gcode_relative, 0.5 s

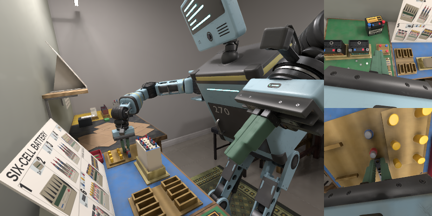R 539 -325 18, 0 0 -100, 100 -1 0, 13. L 496 342 284, 69 -17 -70, -24 -97 0, 0. Base. Camera 674 485 408, -41 -88 -22, -89 44 -10

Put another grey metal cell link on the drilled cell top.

T1 G91 G1 X-0.4 Y0.5 Z41.8 A0.0 B0.0 C0.0 S0.0
T2 G91 G1 X0.0 Y0.0 Z0.0 A0.0 B0.0 C0.0 S0.5
